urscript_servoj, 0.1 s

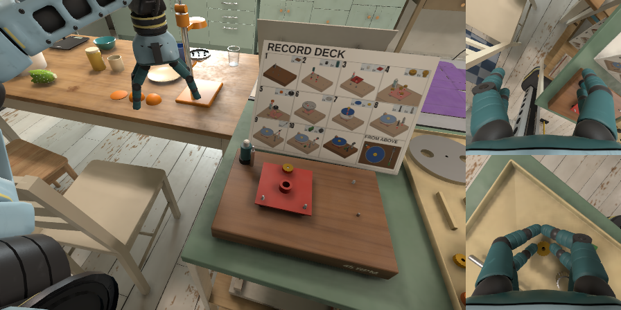R joints 98 48 -124 42 -87 89 32, 500 -580 27, -27 -33 -91, -76 65 0, 0, tips 19 -10 127, 19 3 126, -19 17 131, -19 -17 130. L joints 126 65 -108 90 -76 105 -20, 468 378 215, -1 1 -100, 71 -70 -1, 112, tips 19 66 131, 19 -66 131, -19 -66 131, -19 66 131. Torso joints 650. Base. Camera 126 36 492, 62 31 -72, 45 -89 0
servoj([1.7105, 0.8435, -2.1616, 0.7302, -1.5176, 1.5474, 0.5605]) # right
rq_move(255) # right
set_thumb([0.019, -0.010, 0.127]) # right
set_index([0.019, 0.003, 0.126]) # right
set_middle([-0.019, 0.017, 0.131]) # right
set_ring([-0.019, -0.017, 0.130]) # right
servoj([2.1965, 1.1369, -1.8879, 1.5719, -1.3178, 1.8303, -0.3551]) # left
rq_move(0) # left
set_thumb([0.019, 0.066, 0.131]) # left
set_index([0.019, -0.066, 0.131]) # left
set_middle([-0.019, -0.066, 0.131]) # left
set_ring([-0.019, 0.066, 0.131]) # left
set_torso([0.650])
set_base([0.000, 0.000, 0.0000])

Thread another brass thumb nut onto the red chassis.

servoj([1.7376, 0.8501, -2.1622, 0.7420, -1.5246, 1.5687, 0.5579]) # right
rq_move(218) # right
set_thumb([0.019, -0.017, 0.131]) # right
set_index([0.019, 0.016, 0.130]) # right
set_middle([-0.019, 0.016, 0.131]) # right
set_ring([-0.019, -0.017, 0.131]) # right
servoj([2.1967, 1.1378, -1.8879, 1.5726, -1.3179, 1.8302, -0.3551]) # left
set_base([0.000, 0.000, -0.0001])
